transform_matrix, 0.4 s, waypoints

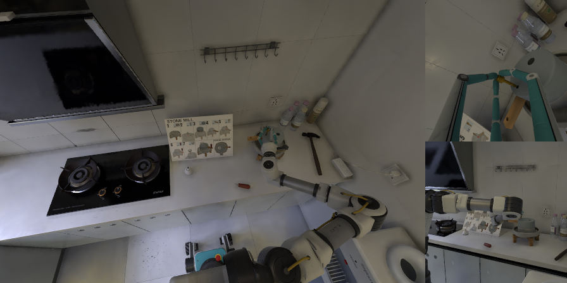R 663 -460 252, 92 -38 -13, -12 4 -99, 7, tips 0 -2 198, 12 7 199, -12 7 199. Base. Camera 105 -23 1025, 56 -10 -82, -18 -98 -1
matrix: -0.381 -0.123 0.916 0.663 -0.924 0.039 -0.379 -0.460 0.011 -0.992 -0.129 0.252; gripper: 0.007; thumb: 0.000 -0.002 0.198; index: 0.012 0.007 0.199; middle: -0.012 0.007 0.199
base: 0.000 0.000 0.000

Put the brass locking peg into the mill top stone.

matrix: -0.386 -0.117 0.915 0.663 -0.923 0.036 -0.384 -0.461 0.012 -0.992 -0.122 0.242; gripper: 0.000; thumb: 0.000 0.000 0.197; index: -0.004 0.003 0.194; middle: 0.004 0.003 0.194
